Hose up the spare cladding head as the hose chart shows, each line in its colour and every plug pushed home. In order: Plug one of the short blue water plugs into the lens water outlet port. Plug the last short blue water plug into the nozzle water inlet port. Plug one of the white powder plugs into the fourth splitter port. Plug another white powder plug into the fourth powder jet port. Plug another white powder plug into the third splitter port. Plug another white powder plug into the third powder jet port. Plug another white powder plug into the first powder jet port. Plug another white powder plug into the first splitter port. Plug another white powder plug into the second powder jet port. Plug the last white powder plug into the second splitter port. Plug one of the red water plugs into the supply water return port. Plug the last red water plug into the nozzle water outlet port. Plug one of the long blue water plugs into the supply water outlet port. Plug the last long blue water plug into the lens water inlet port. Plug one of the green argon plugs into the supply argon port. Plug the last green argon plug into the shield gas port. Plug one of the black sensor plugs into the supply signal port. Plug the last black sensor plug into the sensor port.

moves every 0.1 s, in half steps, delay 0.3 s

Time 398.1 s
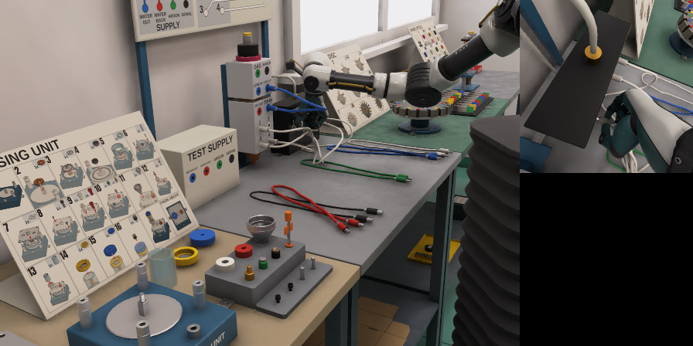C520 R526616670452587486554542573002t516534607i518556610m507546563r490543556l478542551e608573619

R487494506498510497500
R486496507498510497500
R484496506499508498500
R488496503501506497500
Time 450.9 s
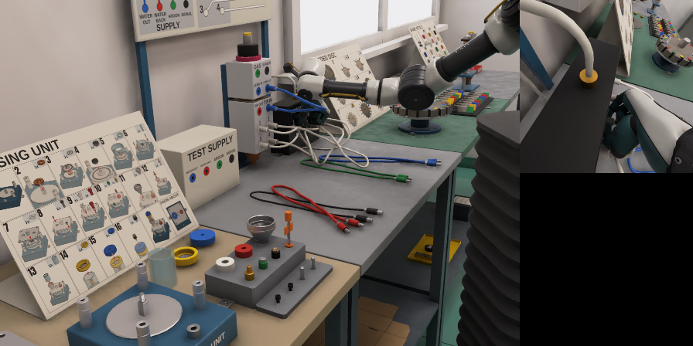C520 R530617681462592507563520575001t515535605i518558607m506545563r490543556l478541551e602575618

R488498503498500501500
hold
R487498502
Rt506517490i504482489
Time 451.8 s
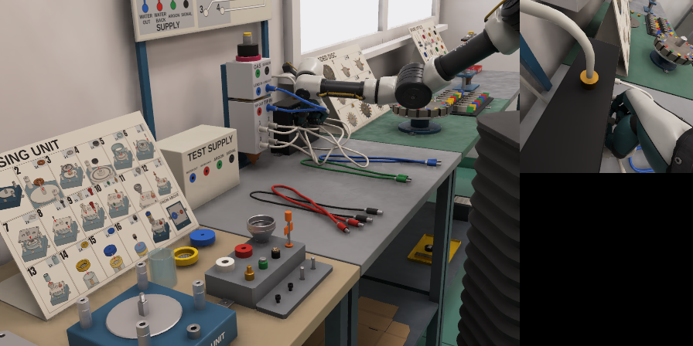C520 R530617682462592508566520573001t513536605i518558608m506545563r490543556l478541551e601574618

R501490504494512499500t500499500
R508482504496502501500i500503500
R521472498499486503500
R542462484501482502500
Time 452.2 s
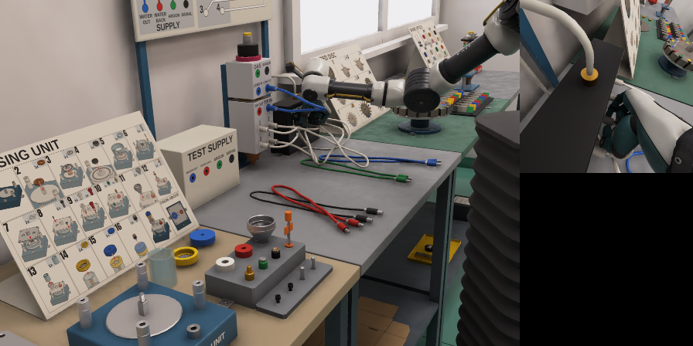C520 R530617681460591506558520579007t513531605i518561608m506545563r490543556l478541551e606577620

R556454465499484498500t500494501i499507500m500499503r500499502l500499501
R554464437497474488500t500483504i497518503m500500506r500497503l501497503
R545482417496460479500t500482512i497524515m500500506r500498506l501498505
R541494407494452477500t501481517i498518516m500500506r500499504
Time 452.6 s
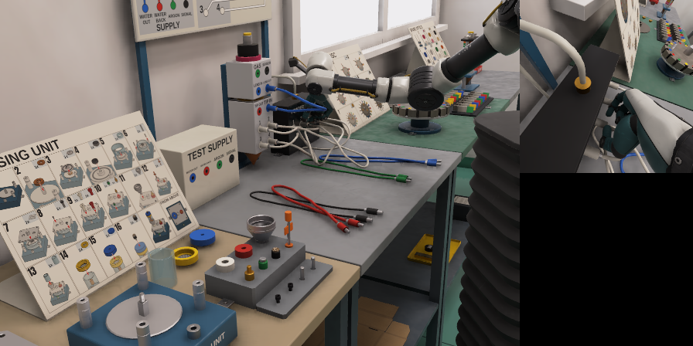C520 R534612681459591503554521581008t513531605i518563608m506545563r490543556l478541551e614577626

R539498407493448478500t503486513m500499505
R537500405492446477500t503491507i500503504m500499504r500500502l500500502
R540504401490446478500t501497502i500502501
R539506404491446482500t501499501r500500502l500500502
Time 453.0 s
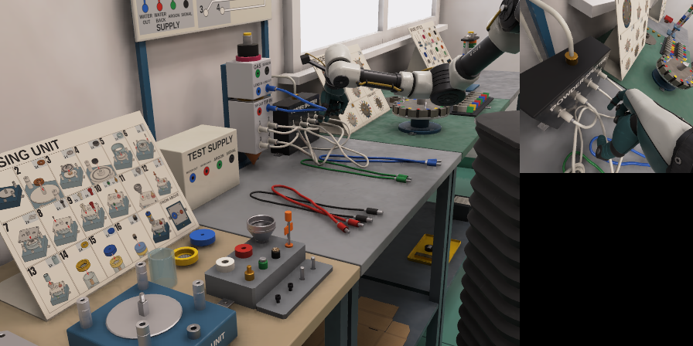C520 R545608665471595492534518592040t513511618i515588622m506544570r490540561l479539556e629576634

R539508404489446483500t499500500r500500502
R540510401487446485500r500500502l501500502
R540510401486448486500r500500502
R541510400485448488500
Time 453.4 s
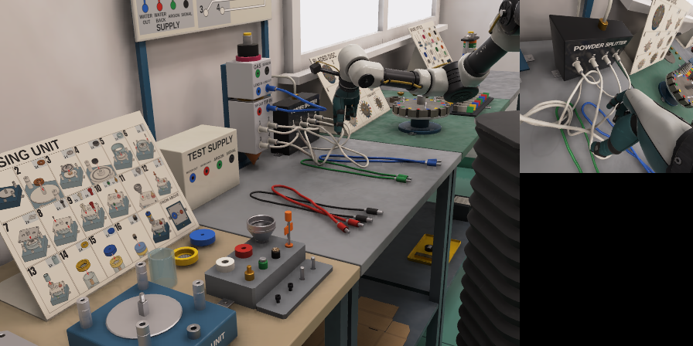C520 R554609644491598480498520598050t516503625i515591625m506543574r490540563l478539558e638575637

R542510404483450490500
R535508423486460493500
R522504447488474496500
R510502472493486497500
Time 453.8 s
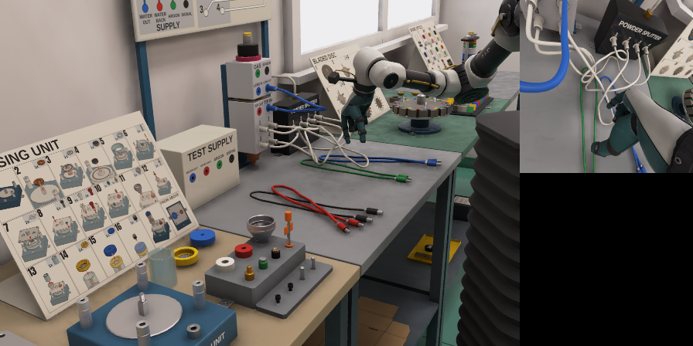C520 R564612623511595471464531588050t515503624i515591625m506543574r490540566l479539560e644577637

R502500489
hold
hold
hold
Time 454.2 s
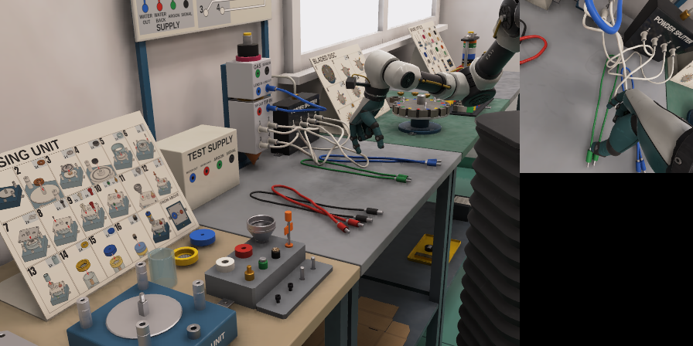C520 R570613611521592467447539575050t515503624i515591625m506543574r490540566l479539560e647579635

hold
R496498498
hold
hold
hold
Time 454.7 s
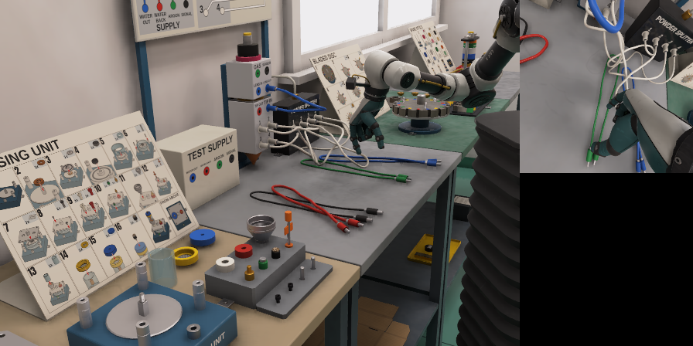C520 R570613611522592467447539575050t515503624i515591625m506543574r490540566l479539560e647579635

B503503503
R499498496 B511513513
B520525525
R491498487 B527534533
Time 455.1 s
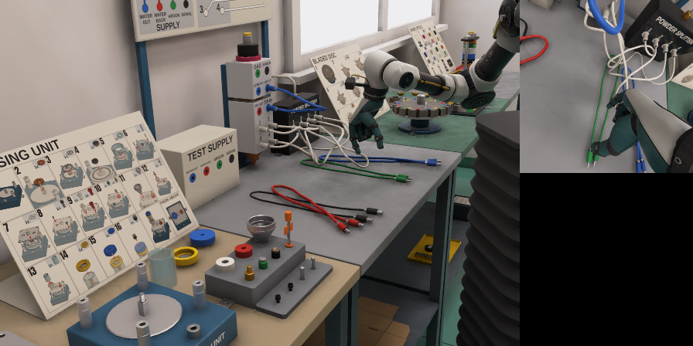C520 R569613611522592467447539575050t515503624i515591625m506543574r490540566l479539560e647580634

B530536536
B527532532
B519523523
B508510510
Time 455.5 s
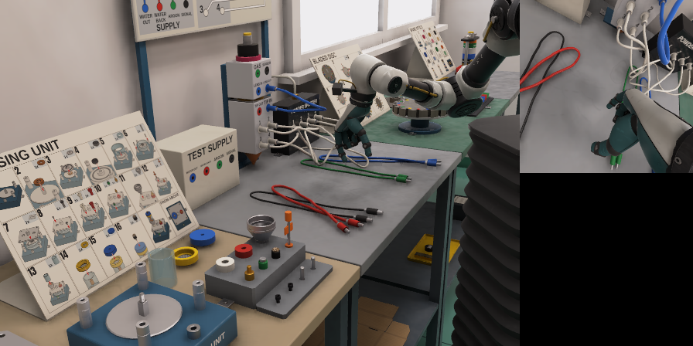C520 R558613596524592468442539571050t515503624i515591625m506543574r490540566l479539560e633582621

hold
hold
hold
hold
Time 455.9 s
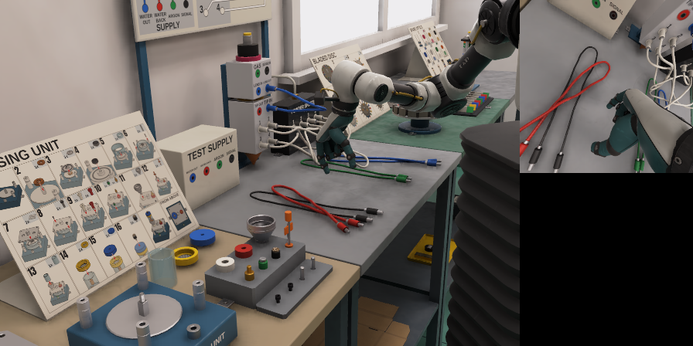C520 R545614576526592471438539568050t515503624i515591625m506543574r490540566l479539560e619579611

hold
hold
hold
hold
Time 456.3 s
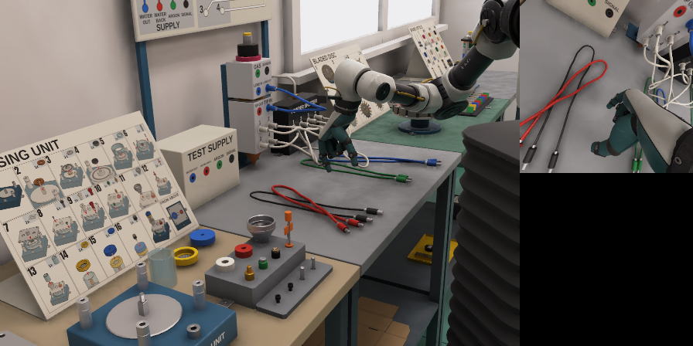C520 R546613578526592470438539568050t515503624i515591625m506543574r490540566l479539560e619580610

hold
R495498482494486502500
R488496465488468503500
R483494449483454507500
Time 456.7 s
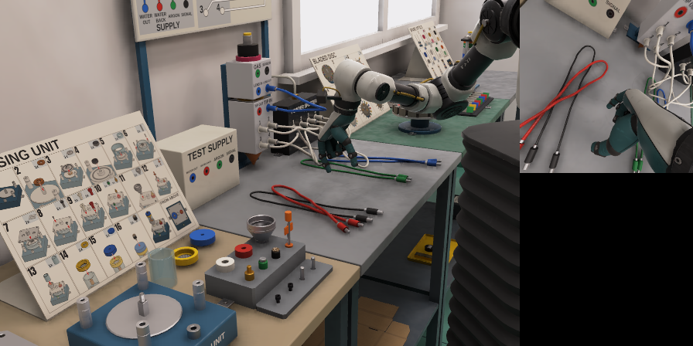C520 R546614577526592470438539568050t515503624i515591625m506543574r490540566l479539560e619580610

R480492438481444511500
R483490435481440515500
R485490435481440518500
R487488434478442522500
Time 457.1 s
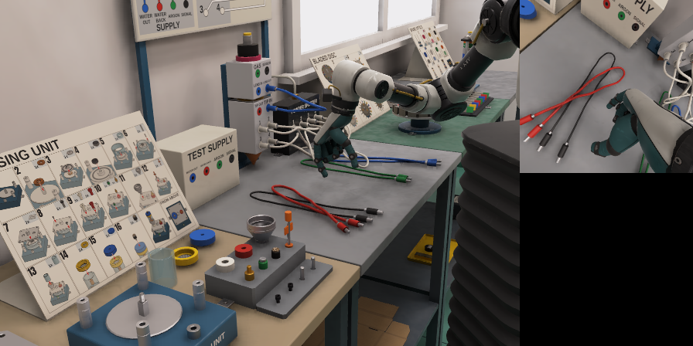C520 R543613570531590469421543545050t515503624i515591625m506543574r490540566l479539560e618581609

R487488434478444524500
R490490435480446528500
R492494433480448531500
R494506434480452531500
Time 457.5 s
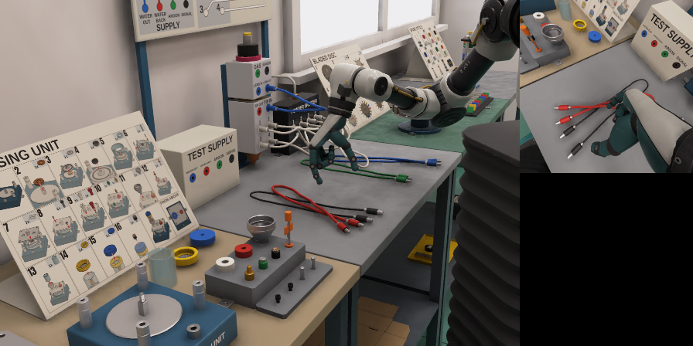C520 R540611556532590470406533499050t515503624i515591625m506543574r490540566l479539560e617584606

R497522435481458529500
R503544447486474522500
R507558464492488513500
R509552477
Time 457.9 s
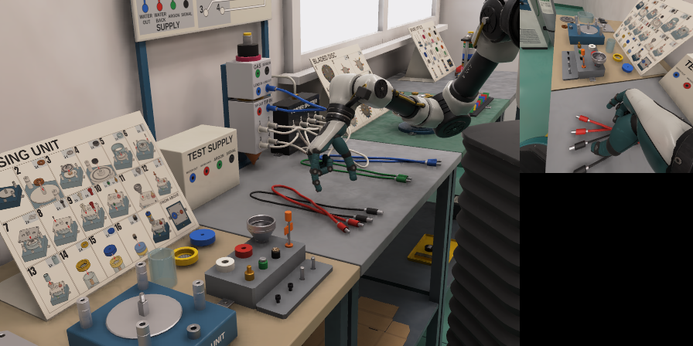C520 R538611544525591468408512463050t515503624i515591625m506543574r490540566l479539560e618589600

R507534488
R504516495
hold
R501498497
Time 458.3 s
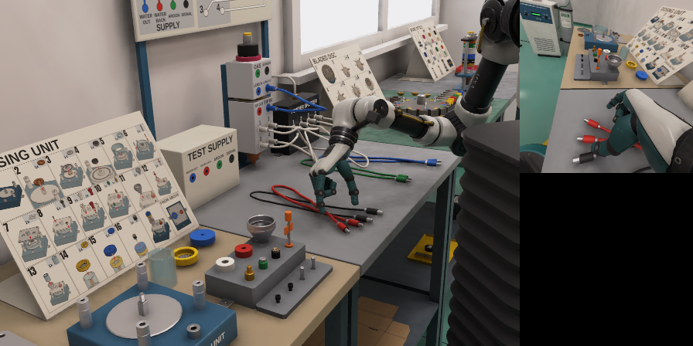C520 R539623535520591464413500451050t515503624i515591625m506543574r490540566l479539560e624598588

hold
R499498496
R489504483508506504500
R477510470514512507500
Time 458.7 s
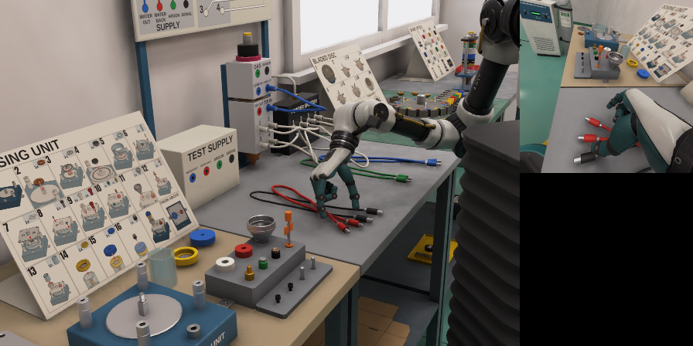C520 R539624535520591464413500451050t515503624i515591625m506543574r490540566l479539560e625599586

R475512463516512506500
R478512467516512506500
R488514482
R497514495504502502500
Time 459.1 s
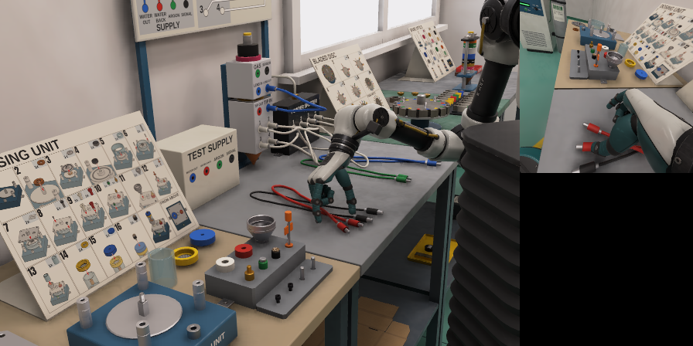C520 R536626531515594469410500456050t515503624i515591625m506543574r490540566l479539560e625604574

R501514502
R502510499
R503504498
R506500498
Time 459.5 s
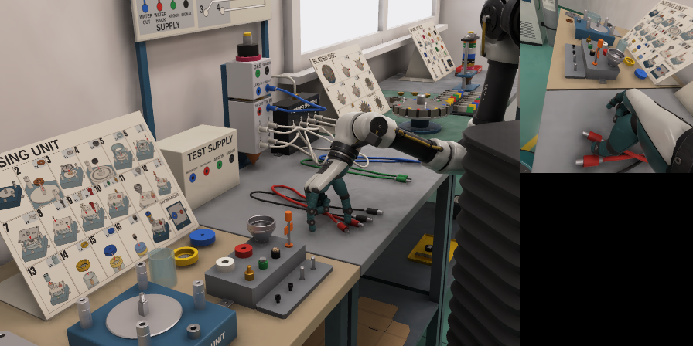C520 R533630528511596474408500460050t515503624i515591625m506543574r490540566l479539560e625607560

R517498503
R524496508
R529496512
R529496512
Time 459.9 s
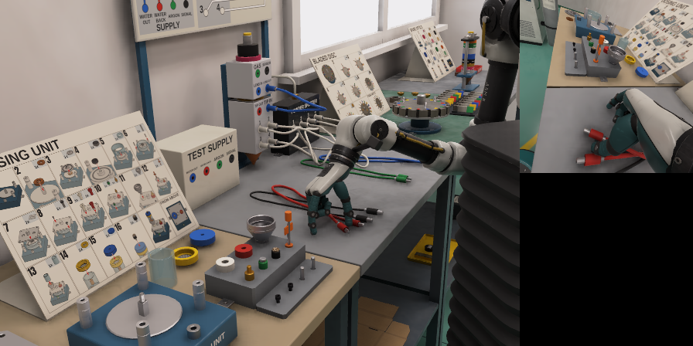C520 R534631528511596474408500460050t515503624i515591625m506543574r490540566l479539560e626607559

R519498507
R504496499
hold
R498498497
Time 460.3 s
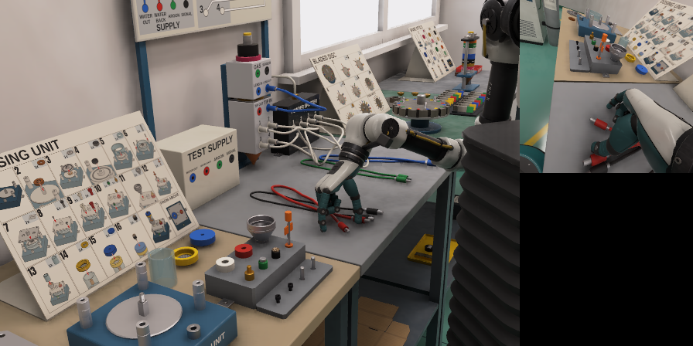C520 R540631531511596474408500460050t515503624i515591625m506543574r490540566l479539560e632607564

hold
hold
hold
hold
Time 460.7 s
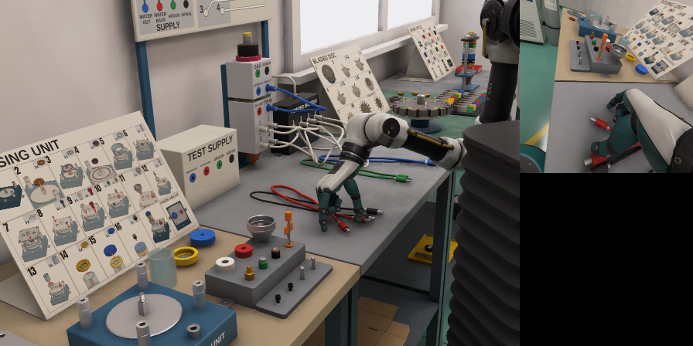C520 R540631531511596474408500460050t515503624i515591625m506543574r490540566l479539560e632606564

R502498499
hold
hold
hold
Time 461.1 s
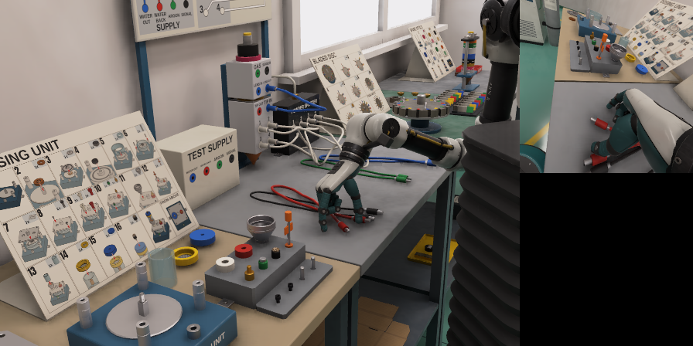C520 R540631531511596474408500460050t515503624i515591625m506543574r490540566l479539560e632606564

Rt501504497i500492491
Rt501510490i501488484
Rt500512483i501489484
Rt500509485i501491491
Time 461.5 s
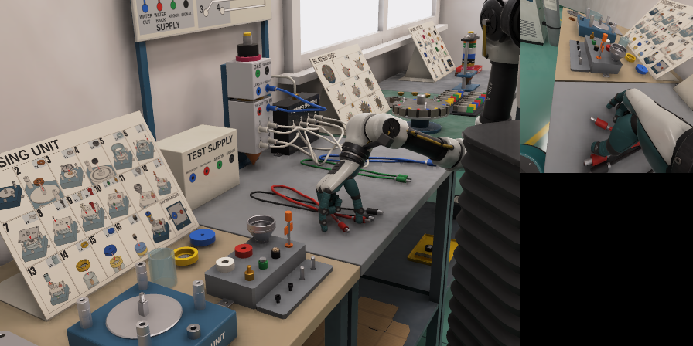C520 R540631531511596474408500460049t515503624i515591625m506543574r490540566l479539560e632606564

Rt500509491i501490497
Rt501509497i501494499
Rt501505500i501495500
Ri500496500
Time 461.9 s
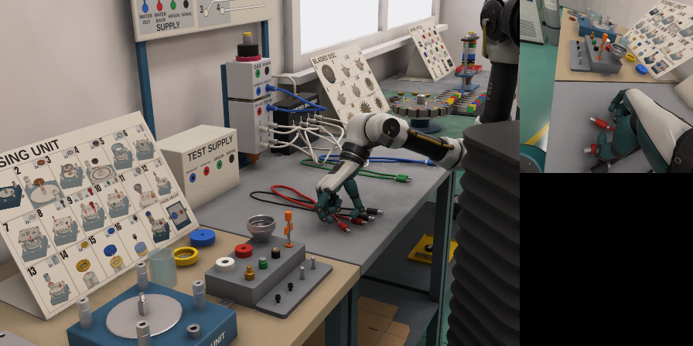C520 R540631531511596474408500460029t516516609i516576608m506543574r490540566l479539560e632606564

Ri500497500
Rt500502500
Rt500504499
Rt500501499i500497499
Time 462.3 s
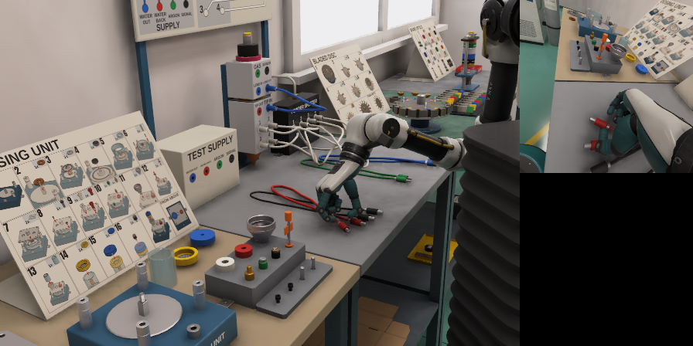C520 R540631531511596474408500460018t517523607i517568608m506543574r490540566l479539560e632606564

Rt500504498i501494498m500500498r500500498l500500498
Rt500501500i500499500m500501500r500499500l500500499
R503498501500506500500t501505499i501497499m500501499r500500499l500500499
R506502501500516500500t500500501i499503501m500500502r500500501l500500501
R506508498500518500500
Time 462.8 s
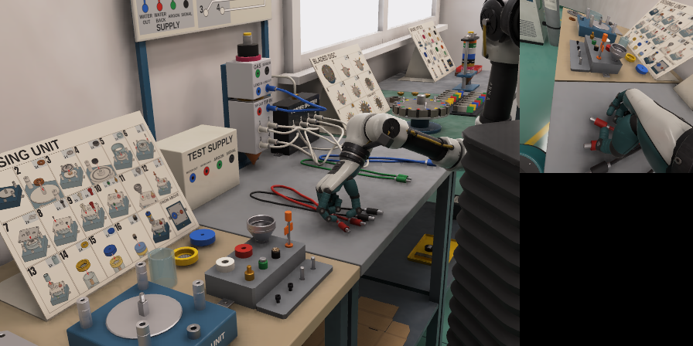C520 R540631531511596474408500460013t517526606i518564607m506543573r490540565l479539559e632606564

R506514494t500498501i499503501r500500501
R504516495
R499514496
R501512497
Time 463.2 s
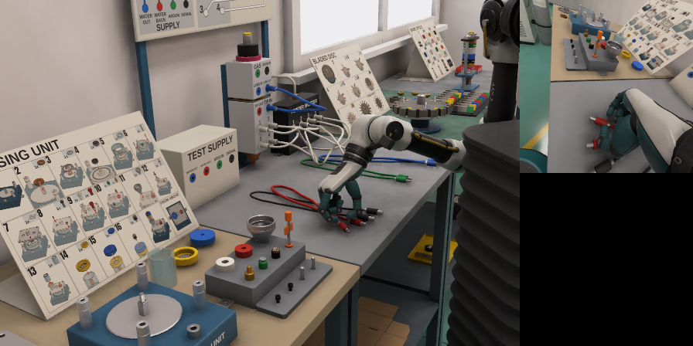C520 R541632531509596473405500468011t517528606i517565607m506543574r490540565l479539559e635607562

hold
hold
Rt498498501
hold
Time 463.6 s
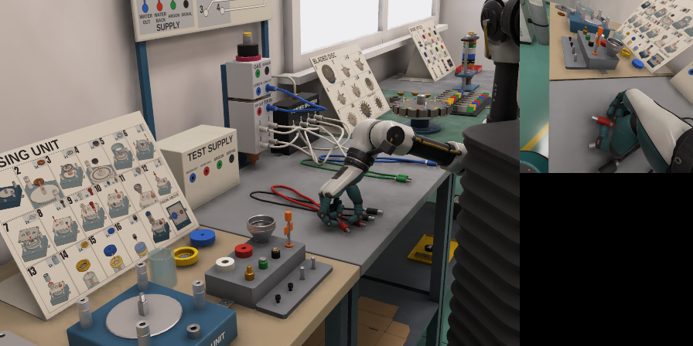C520 R541634530509596473405500469012t518528606i517566608m506543574r490540566l479539559e636607560

hold
Rt497498502
hold
R503504501t496491502i499506500
R500480507t495481507i498517508
R494452516t495472515i498523518
R480424523t499476515i499517515
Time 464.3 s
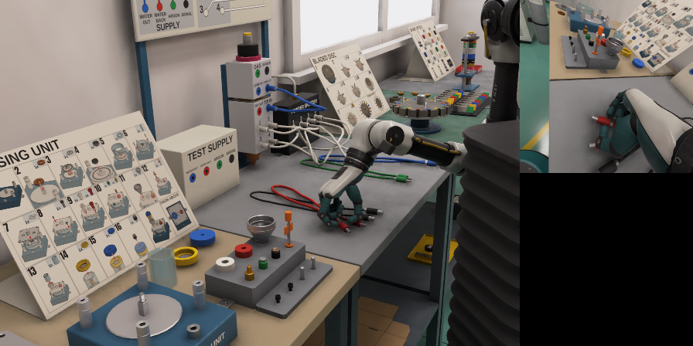C520 R541634530509596473405501469012t518528606i517566608m506543574r490540566l479539559e636607560

R468414528t501490510
R468430521t502501503i500501501
R476452511
R488474503
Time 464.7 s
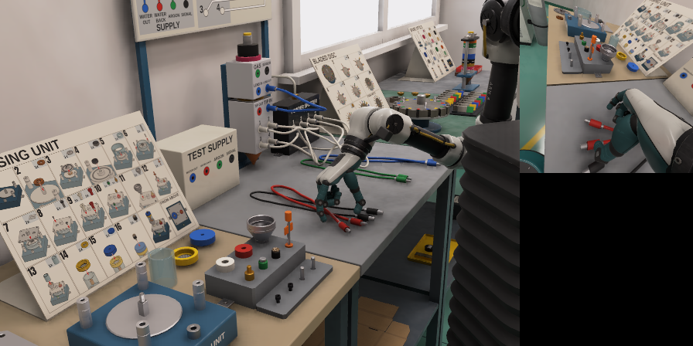C520 R539625534509596473405500469051t513501621i515590624m506543574r490540566l479539559e631606567

Rt500501500
hold
R499498498
B499501500
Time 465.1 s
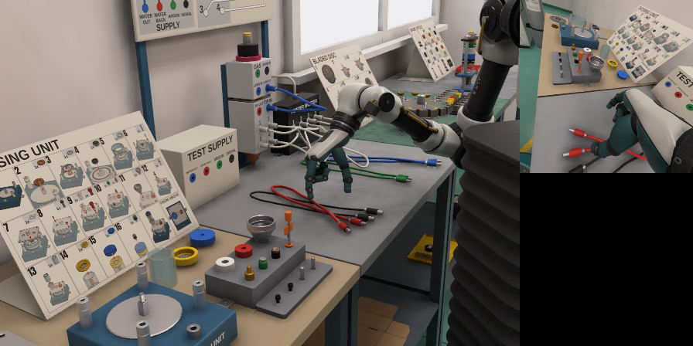C520 R534614538509596473405500469051t515502624i515591625m506543574r490540566l479539559e622603576

B491503501
R503498498503500501500 B478507502
B468511502
B467512502
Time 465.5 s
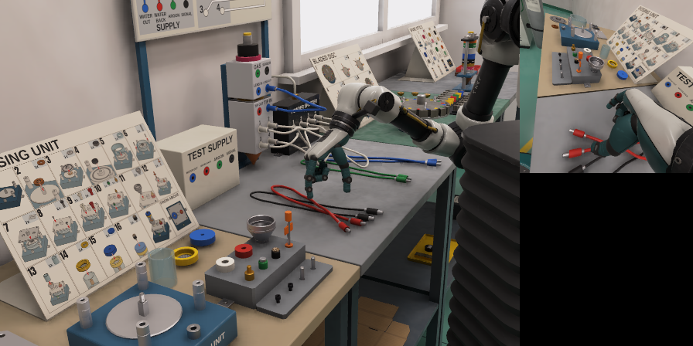C520 R533614537509596473405500469050t515502624i515591625m506543574r490540566l479539559e622603576

R505494497 B476509501
hold
hold
hold
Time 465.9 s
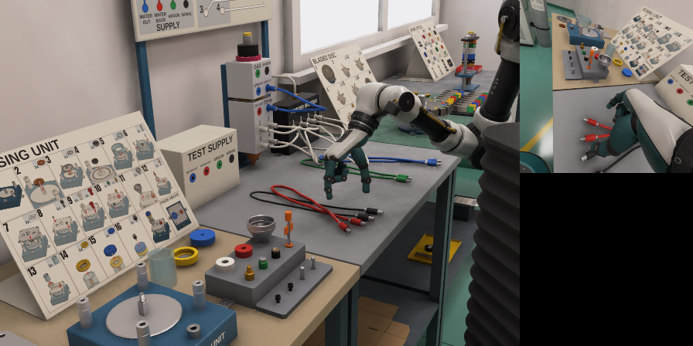C520 R547614535509596474405500468050t515503624i515591625m506543574r490540566l479539559e635603574

hold
hold
hold
hold
